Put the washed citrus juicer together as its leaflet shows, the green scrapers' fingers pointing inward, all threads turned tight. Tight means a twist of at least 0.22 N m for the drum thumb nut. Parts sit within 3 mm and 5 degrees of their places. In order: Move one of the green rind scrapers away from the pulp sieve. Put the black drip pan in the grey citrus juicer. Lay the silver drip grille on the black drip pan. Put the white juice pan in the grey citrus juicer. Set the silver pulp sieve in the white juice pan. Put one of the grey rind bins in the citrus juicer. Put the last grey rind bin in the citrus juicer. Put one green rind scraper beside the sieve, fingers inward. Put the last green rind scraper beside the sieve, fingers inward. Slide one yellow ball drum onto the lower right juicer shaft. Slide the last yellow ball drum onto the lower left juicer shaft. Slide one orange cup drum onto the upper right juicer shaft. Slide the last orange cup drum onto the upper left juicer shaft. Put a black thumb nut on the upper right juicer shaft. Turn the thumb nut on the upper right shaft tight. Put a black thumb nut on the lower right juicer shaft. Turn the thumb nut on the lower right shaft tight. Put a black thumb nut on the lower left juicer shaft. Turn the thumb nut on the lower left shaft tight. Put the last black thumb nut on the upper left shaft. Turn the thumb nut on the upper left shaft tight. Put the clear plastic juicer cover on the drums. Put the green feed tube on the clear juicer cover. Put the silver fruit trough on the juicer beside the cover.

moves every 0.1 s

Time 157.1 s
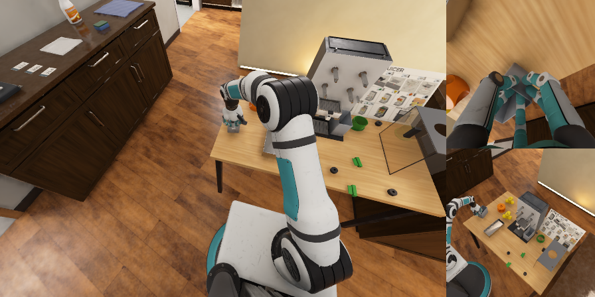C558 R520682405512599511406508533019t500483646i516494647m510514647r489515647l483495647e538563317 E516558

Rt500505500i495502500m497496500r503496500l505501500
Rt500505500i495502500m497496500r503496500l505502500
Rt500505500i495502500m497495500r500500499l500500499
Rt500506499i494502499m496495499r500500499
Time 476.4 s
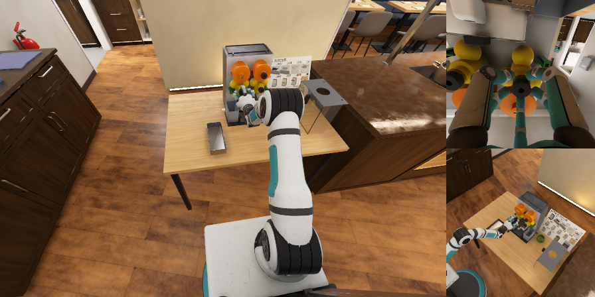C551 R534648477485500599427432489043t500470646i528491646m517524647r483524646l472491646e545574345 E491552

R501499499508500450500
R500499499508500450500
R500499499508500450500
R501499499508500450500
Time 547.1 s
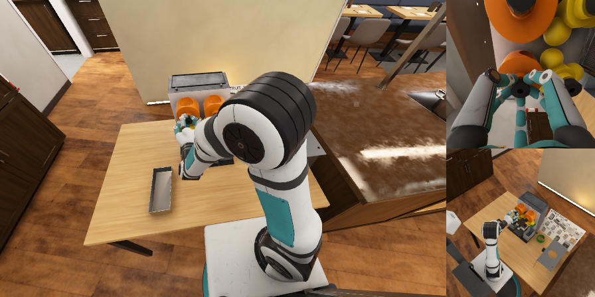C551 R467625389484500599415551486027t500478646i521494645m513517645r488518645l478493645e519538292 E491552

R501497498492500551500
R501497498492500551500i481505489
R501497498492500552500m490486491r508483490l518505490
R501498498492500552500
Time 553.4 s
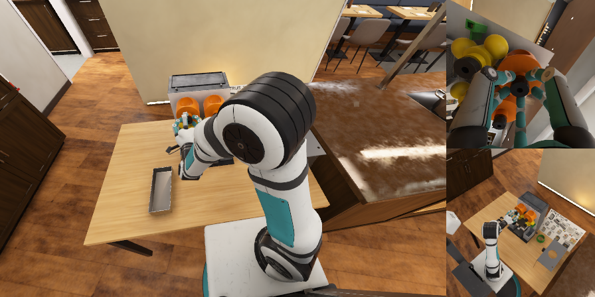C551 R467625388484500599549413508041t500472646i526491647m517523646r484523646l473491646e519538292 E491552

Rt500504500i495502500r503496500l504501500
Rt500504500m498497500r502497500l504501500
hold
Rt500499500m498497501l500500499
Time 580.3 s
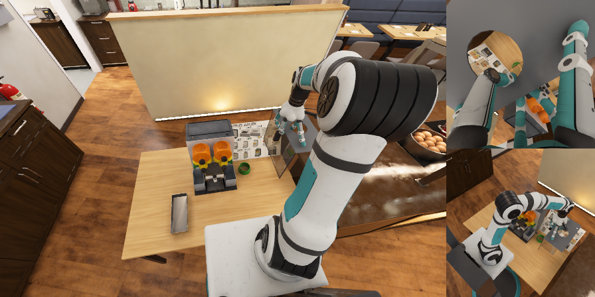C551 R578640391503600501401503485031t500476646i606465635m513519646r486519646l389464631e554536299 E491552

B511511500
hold
hold
hold
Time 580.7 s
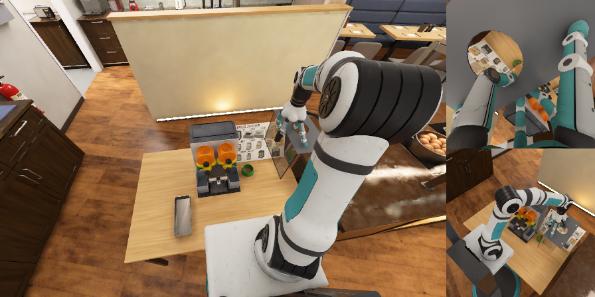C551 R579640390502600501401502485031t500476646i606465635m513519646r486519646l389464631e554536299 E491552

hold
hold
hold
hold
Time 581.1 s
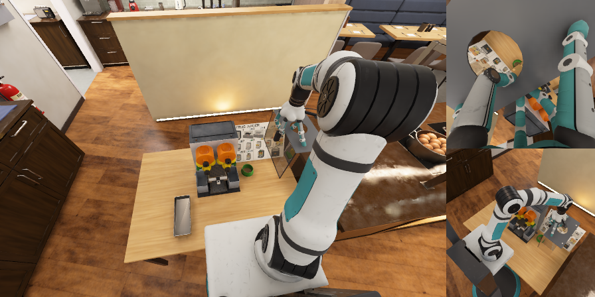C551 R578640390503600500401503485031t500476646i606465635m513519646r486519646l389464631e554537299 E491552

hold
hold
R496499495499497499500
R491501491498494499500
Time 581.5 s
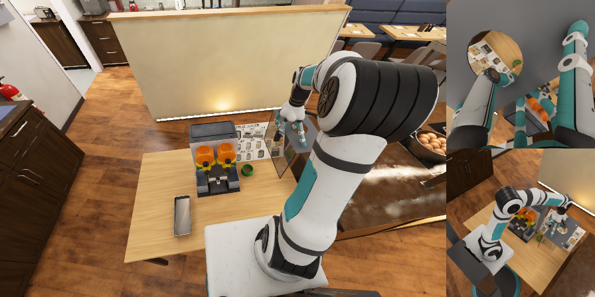C551 R578640390503600500401503483031t500476646i606465635m513519646r486519646l389464631e553536299 E491552

R486502485497491499500
R482503481497488498500
R479505477496486498500
R476505474495484498500
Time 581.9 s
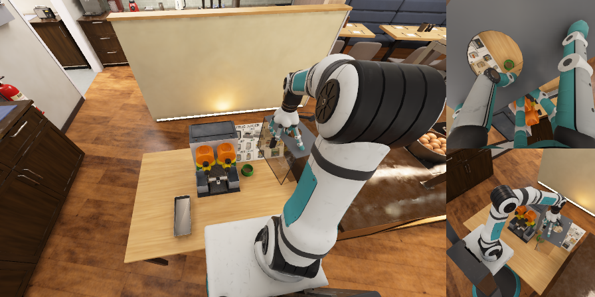C551 R570643382506600496406504466031t500476646i606465635m513519646r486519646l389464631e551535295 E491552

R475506473495483498500
R476506473495483498500
R476506472494483499500
R476506472494483499500m492480488r509482489
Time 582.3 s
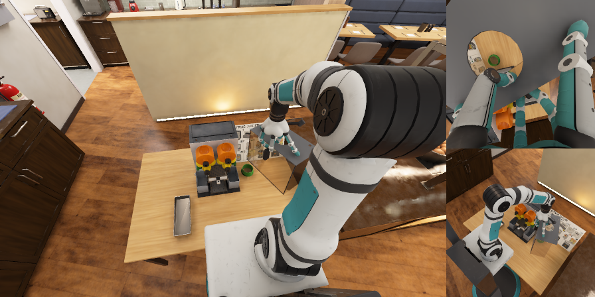C551 R559647370510599489419502442031t500476646i606465635m513519646r486519646l389464630e548533289 E491552

R477506472495483500500
R477506472495484500500
R477507473495484500500
R476508474495483501500
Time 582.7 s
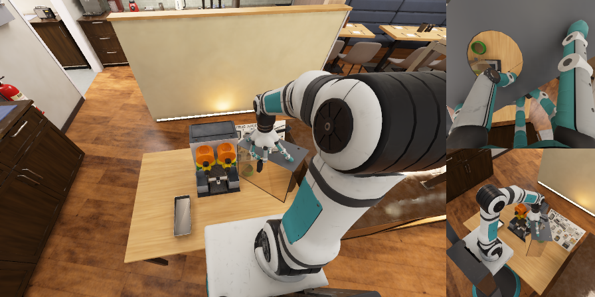C551 R548650358514598485436497423031t500476646i606465635m513519646r486519646l389464630e545532284 E491552

R475508475496483502500
R474509477497483502500
R473511481498483503500
R472512485499483504500
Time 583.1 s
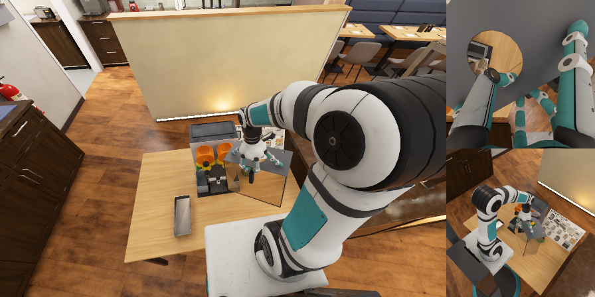C551 R536656349515598484460492409031t500476646i606465635m513519646r485519646l389464630e544531280 E491552

R471513489501484505500
R470514493502484506500
R469514496503485506500
R469514498505485506500
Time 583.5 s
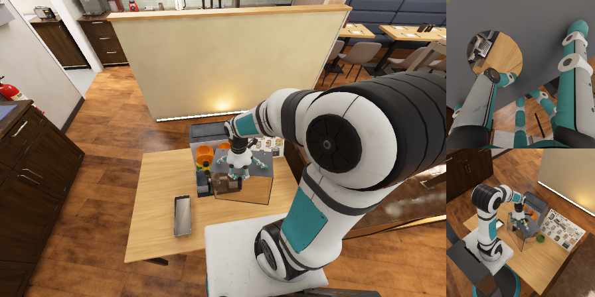C551 R522663345511599490484492402031t500476646i606465635m513519646r486519646l389464630e542532282 E491552

R469514500506486506500
R469513501506487506500
R472511502505488505500
R477510502505489504500
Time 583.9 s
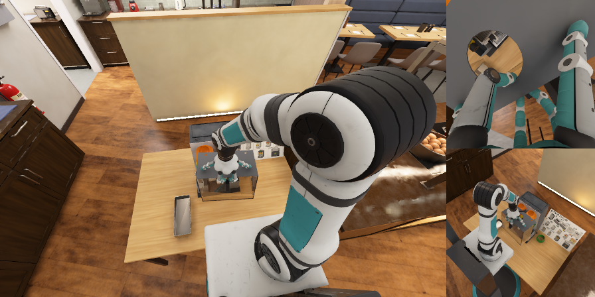C551 R508670346505600500506499400031t500476646i606465635m513519646r486519646l389464630e538533285 E491552

R483507501504492504500t499525484i494503505m493480489r509482490
R489504500503495503500
R495500500
hold
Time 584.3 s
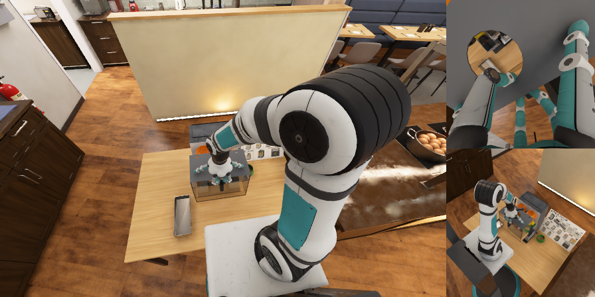C551 R502673347502600504515504401031t500476646i606465635m513518646r486519646l389464630e536533287 E491552

hold
hold
R501498499
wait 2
R501497499501499501500
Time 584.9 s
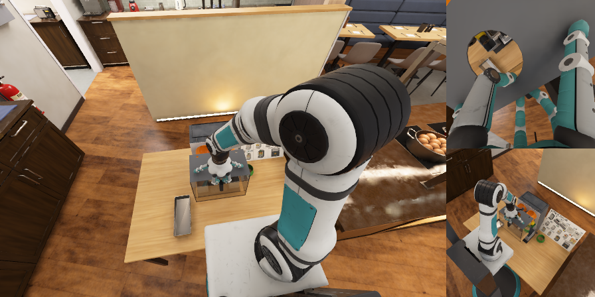C551 R502673347501600504515504401031t500476646i606465635m513518646r486519646l389464631e536533287 E491552

hold
R502498499
hold
hold
R502497501501501499500
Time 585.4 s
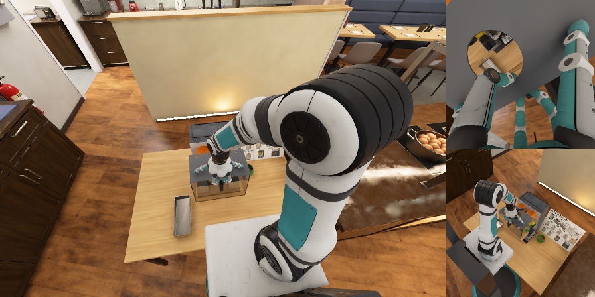C551 R502673347501600504515504401031t500476646i606465635m513518646r486519646l389464631e536533287 E491552

R502498502502501499500
R501498503
R500498507t499526484m494480489r508482491
R499498512501500500500
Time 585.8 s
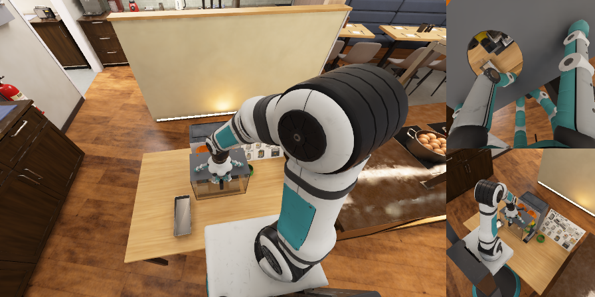C551 R502673349502600506515505401031t500476646i606465635m513518646r486519646l389464631e536533288 E491552

R499498516
R499498520
R498498522
R498499522
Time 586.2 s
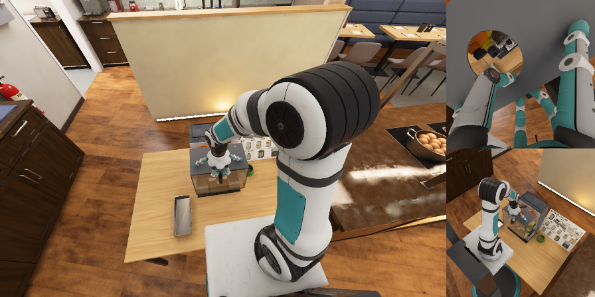C551 R501673358502600506515505401031t500476646i606465635m514518646r486519646l389464631e533535294 E491552

R498499522
R497498523
R497497522
R498498521
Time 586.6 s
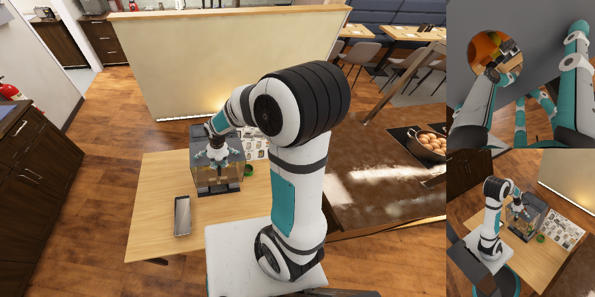C551 R499673368502600506515505401031t500476646i606465635m514518646r486519646l389464631e531538301 E491552

R499498519
R499498517
R499498514
R499498511
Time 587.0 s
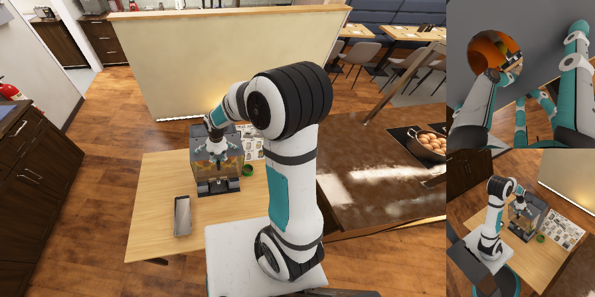C551 R498674376502600506515505401031t500476646i606465635m514518646r486519646l389464631e529541306 E491552

R500498507
R501497504
hold
hold
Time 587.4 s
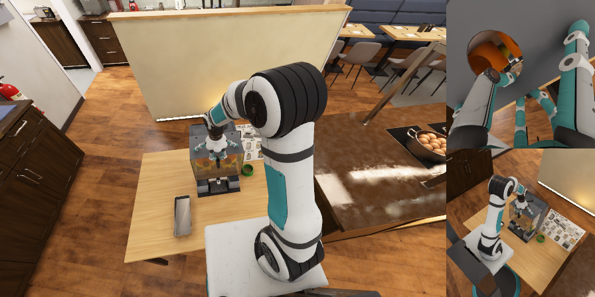C551 R498674379502600506515506401031t500476646i606465635m514518646r486519646l389464631e529541307 E491552

R501498499
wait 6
R502497499
hold
R502498499
hold
hold
R501499500
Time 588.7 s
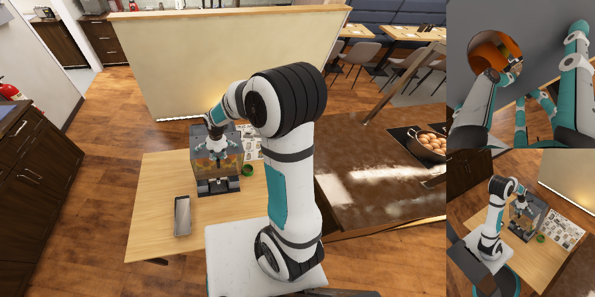C551 R498674379502600506515506401031t500476646i606465635m514518646r486519646l389464631e529542307 E491552

R501500500
R500502501
R500504501
R501505501
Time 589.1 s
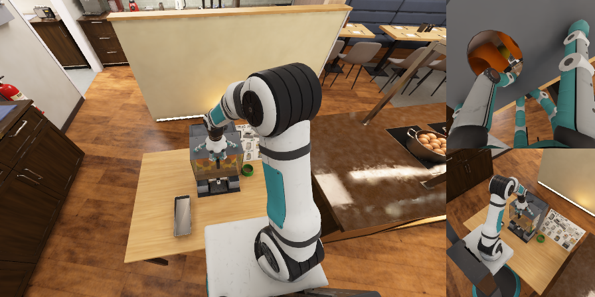C551 R497676380502600506515506401031t500476646i606465635m514518646r486519646l389464631e528543309 E491552

R501505500
R501505499
R501504499
R501502499t499526483m495480489r507482491
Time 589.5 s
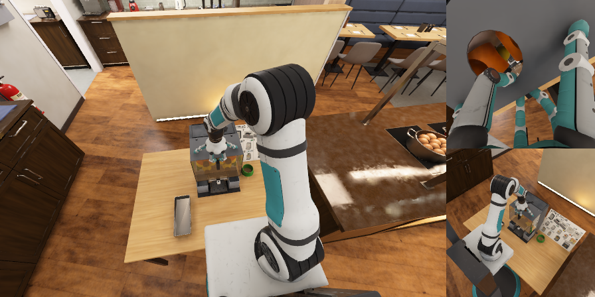C551 R497679380502600506515505401031t500476646i606465635m514518646r486519646l389464631e527544311 E491552

R501501499
hold
R502499499
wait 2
R502500499500500500500t500514493i498501502m497490496r503491496l503501503
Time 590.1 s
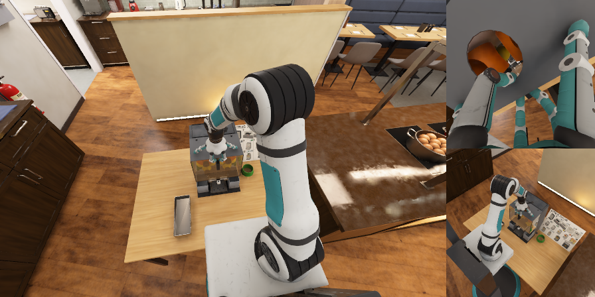C551 R497680380501600506515506401031t500476646i606465635m514518646r486518646l389464630e527544312 E491552

Rt500501500i501500500m500499500r500499500l500501500
Rt500499500m501500500r500501500l501500500
Rm501500500r500501500l501500500
Rt500500499i502500499m501500500r499500500
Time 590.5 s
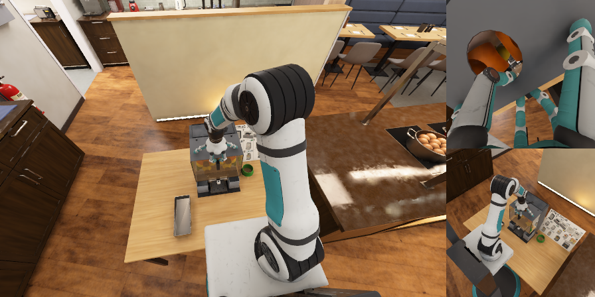C551 R497680380501600506515506401035t500473647i607464634m514520647r485520646l388463629e527544312 E491552

Rt500500499i503499498m501501499r499501499l499500500
Rt500496499m504504499r496504500l499500500
Rt500491499i501500500m507508499r494508500
Rt500492500i501500499m506507501r493509501
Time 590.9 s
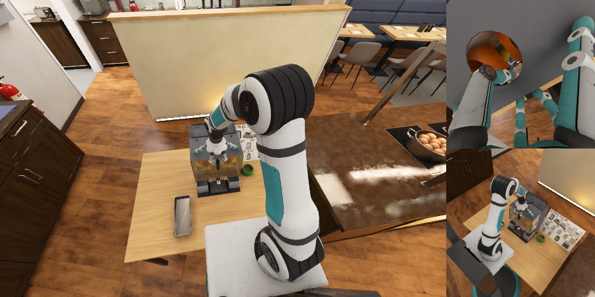C551 R497680380501600506515506401047t500467646i609464632m518525646r481525646l387463629e527544312 E491552

Rt500496501i503500498r497505501l499500499
Rm501501501r500501501
Rt500501500i502500498r501499500
hold
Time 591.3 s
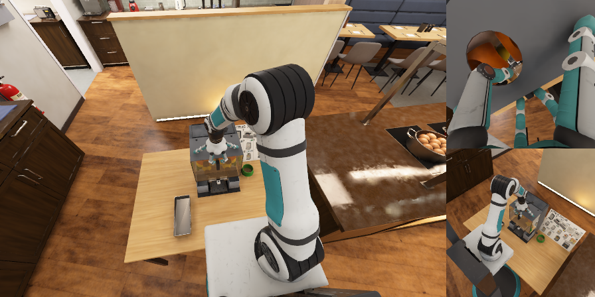C551 R497680380501600506515506401053t500466647i610464632m520527647r480528647l387463629e527544312 E491552

Ri503499497l500500499
Ri503499497
Ri503499497l500500499
Ri503499497
R501498499t500496500m502503500r498503500
R501494499t500493500m504506500r496506500
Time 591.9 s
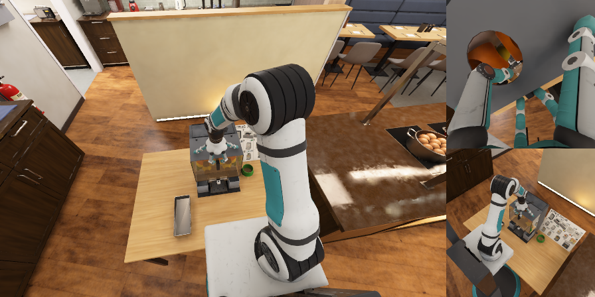C551 R497680380501600506515506401053t500465646i611464631m521528647r480528647l389464631e527544312 E491552

R502488499t500490500m506509500r494508500
R503482498t500489500m507510500r493509500l496499496
R506476498500502500500t500489500m507510500r493510500l496499496
R512471499499506499500t500489500m507510500r493510500
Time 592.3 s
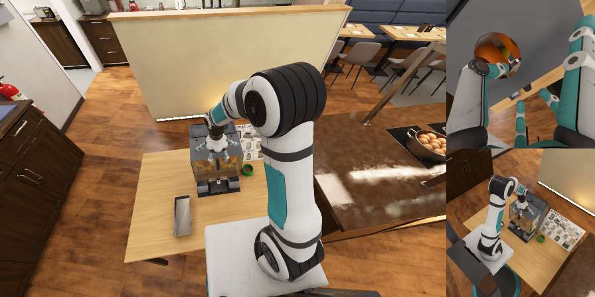C551 R498674380501600506514506401075t500454646i611464631m527537647r473536647l390465632e529541307 E491552

R521471503498511499500t500490500m506508500r494509500
R532474509498515499500t500494500
R541481516498519498500r498503500
R548490520498521497500
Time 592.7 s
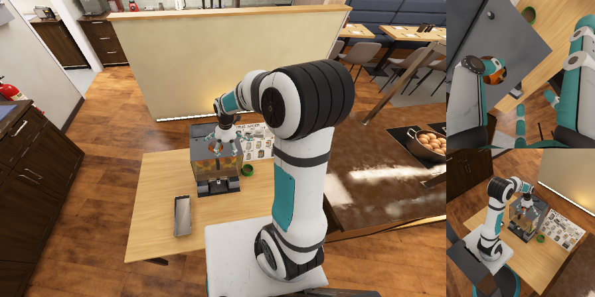C551 R511661384504600503491503400097t500444646i612464630m533546647r467546647l390465632e535539304 E491552

R552498522497522497500
R554504523497523497500
R554511522498522497500
R552518520499522498500
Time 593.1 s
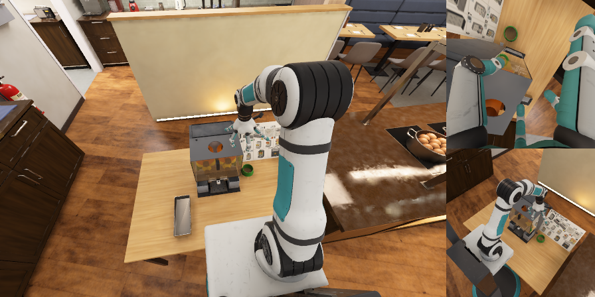C551 R534663394508600496458500409097t500443646i612464630m534546647r467546647l390465632e541543313 E491552

R547526519499523498500
R541534519499523499500
R534541518500523499500
R526547516501523499500
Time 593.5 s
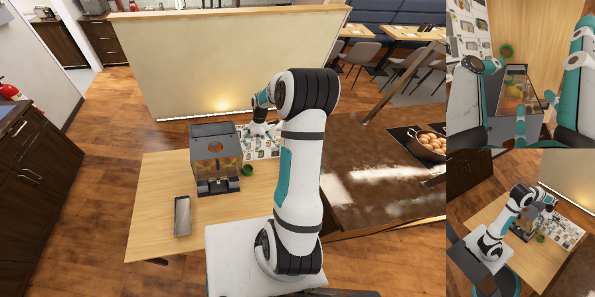C551 R552678402507599491428498430097t500443646i612464630m534546647r467546647l390465632e547553327 E491552

R518552514501523500500
R512555512502522500500
R506557511503522500500
R501557510503522500500
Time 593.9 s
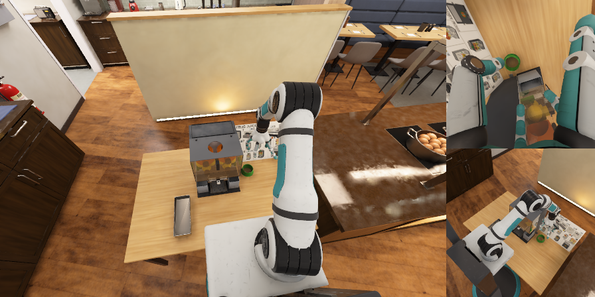C551 R558703408503600491409499459097t500443646i612464630m534546647r467546647l390465632e551569341 E491552

R497558508503522500500
R495558507504523500500
R492558506504523500500
R490557505504522500500
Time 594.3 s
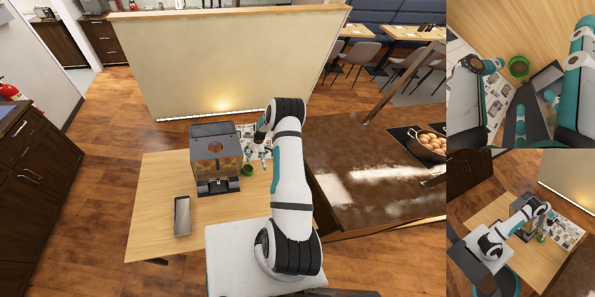C551 R557729412500600494400500494097t500443646i612464630m534546647r467546647l390465632e552588351 E491552

R489554505504521500500
R489548504504519500500
R490539502504516500500
R492528501503512500500
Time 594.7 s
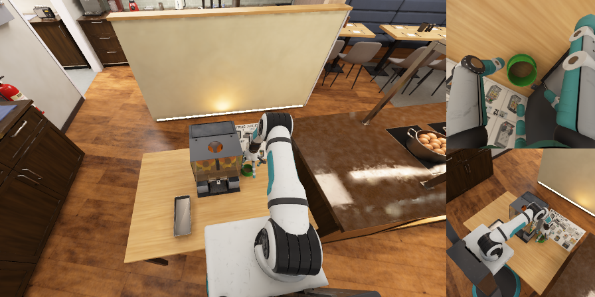C551 R552751414499600498403500523097t500443646i612464630m534546647r467546647l390465632e550605356 E491552

R494516500502507500500
R497506500
R500500499501500500500
hold
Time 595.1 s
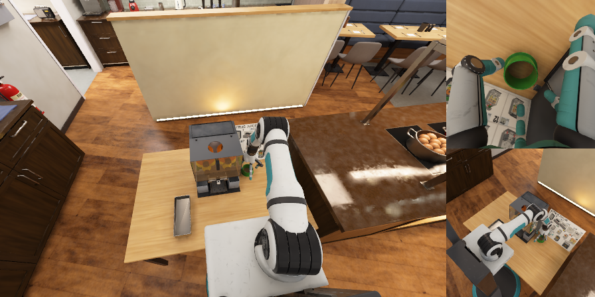C551 R551755415500600500404500529097t500443646i612464630m534546647r467546647l390465632e549608357 E491552

hold
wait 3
R499499500
hold
hold
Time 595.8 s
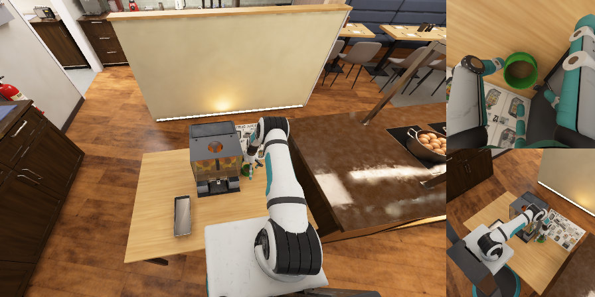C551 R550755415500600500404500529097t500443646i612464630m534546647r467546647l390465632e549608357 E491552

hold
R501500499500503500500
R501501499500506500500
R500504499500509500500
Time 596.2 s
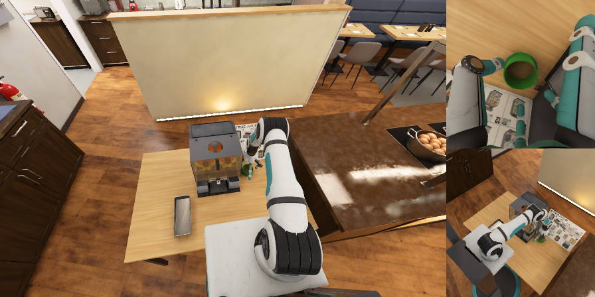C551 R551756415500600500406500533097t500443646i612464630m534546647r467546647l390465632e549609357 E491552

R500508499500510500500
R500513499500508500500
R501517499501506499500
R501519499
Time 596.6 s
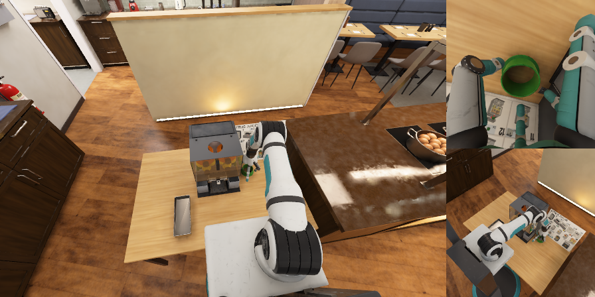C551 R551763415501600500411500546097t500443646i612464630m534546647r467546647l390465632e549614357 E491552

R500517499500501500500
R500512499
R501507499
hold
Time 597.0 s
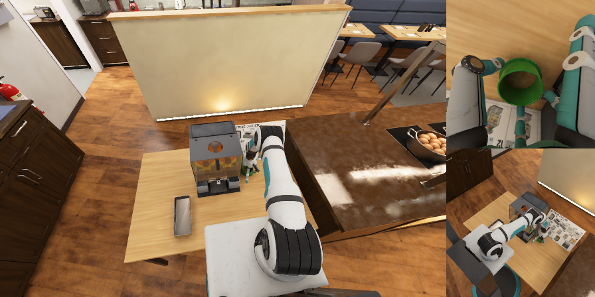C551 R551768415500600500411500546097t500443646i612464630m534546647r467546647l390465632e549620357 E491552

hold
R500499499
hold
Rt500502500i501499499m499499500r501499500l497499497
Rt500505500m497496500r503496500
Rt500509500m495493500r505493500
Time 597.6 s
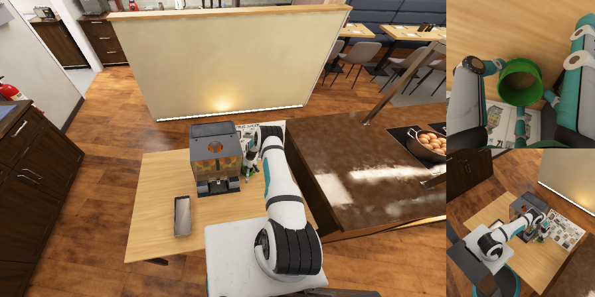C551 R550768415500600500411500546095t500445647i612463630m533545647r467545647l390465632e549621357 E491552

Rt500511500i501500499m493491500r506491500
Rt500511500m493491500r507490500
Rt500506499i500501500m496495499r504495499l498499498
Rt500515495i498501502m492489496r508489496l501500500
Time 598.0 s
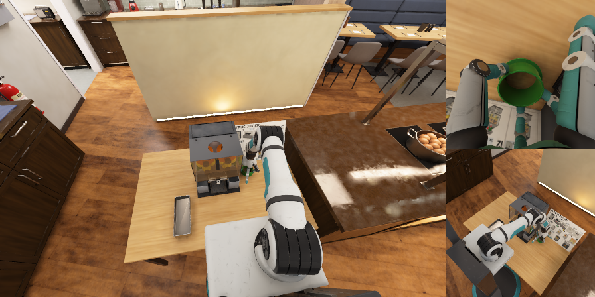C551 R550768415500600500411500546076t500455647i611464631m527537647r473537647l390465632e549621357 E491552

Rt500524491i496501504m487482493r513482493l503501503
Rt500526490i494502505m486481492r514481492l505501504
R500496499t500527490i493502505m485480492r515480492l505501504
R500493499t500526490i494502505l505501504
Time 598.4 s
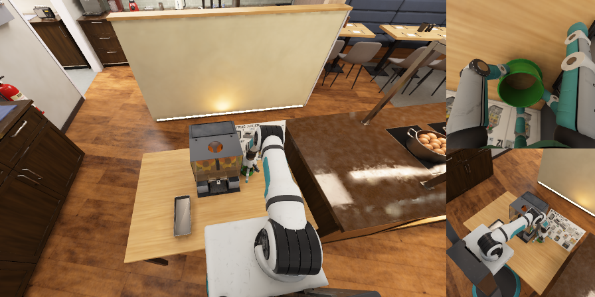C551 R550768414500600500411500546073t500457646i605466636m527536646r473537646l395466636e549620357 E491552

R501490500i494502504
R501487500i494502504l503501502
R500485499
R500484499i496501503
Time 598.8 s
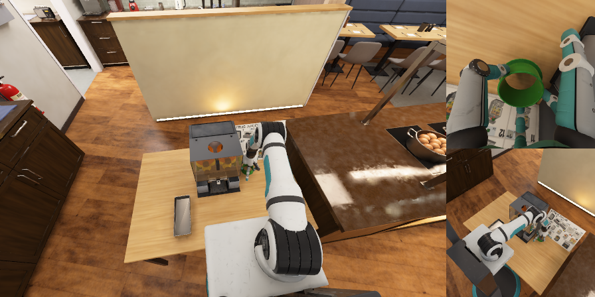C551 R550762415500600500411500546073t500457646i598468641m527536646r473537646l400467640e549615357 E491552

R500485499i496501502l503501502
R501488499
Ri501500499l503501502
R501498499i499500500
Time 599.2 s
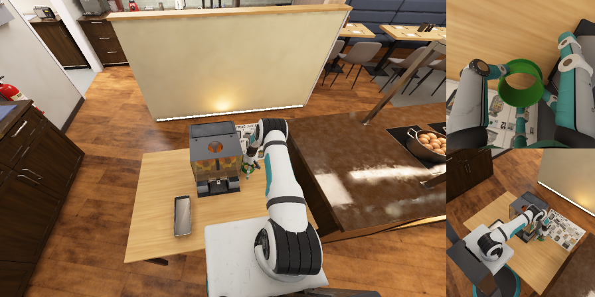C551 R551758415500600500411500546073t500457646i595469643m527536646r473537646l403468641e549611357 E491552

Ri497501501
hold
R500497499i496501502
R502489500
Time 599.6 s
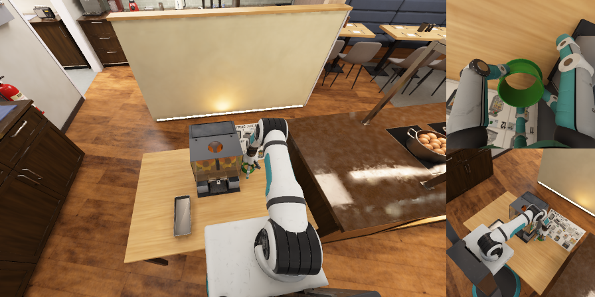C551 R551757414500600500411500546073t500457646i591470644m527536646r473537646l403468642e549611357 E491552

R504479501
R506466501499500500500
R507455501
R508446502499500499500
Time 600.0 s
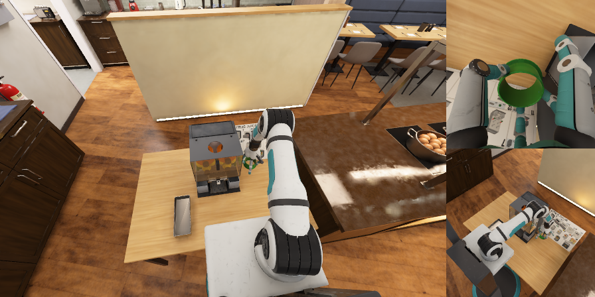C551 R553741415501600499411501546073t500457646i590471645m527536646r473537646l403468642e550599355 E491552

R507441501
R504438500499499499500
R502438499
R500438498
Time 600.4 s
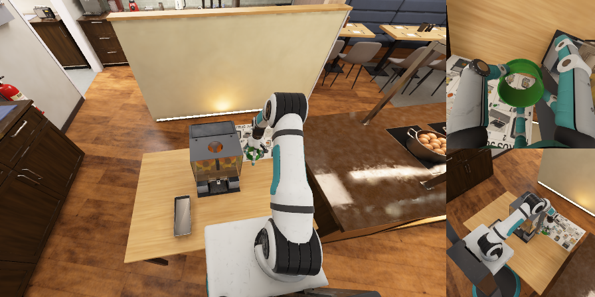C551 R555714416502600499411502545073t500457646i590471645m527536646r473537646l403468642e550579347 E491552

R499438498499500499500
R496438496
R492439494498499499500
R487440492498499498500
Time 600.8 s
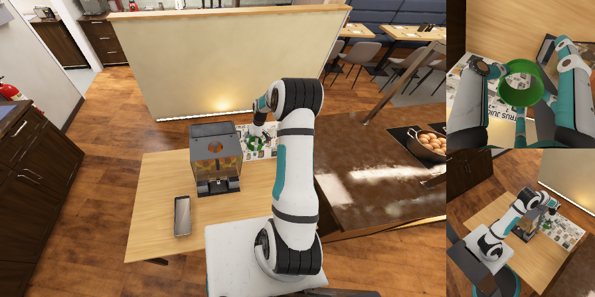C551 R552687414504600498411504545073t500457646i590471645m527536646r473537646l403468642e548562336 E491552

R483442492500499498500
R476446490500499498500
R469450489500499499500
R461458487501499500500
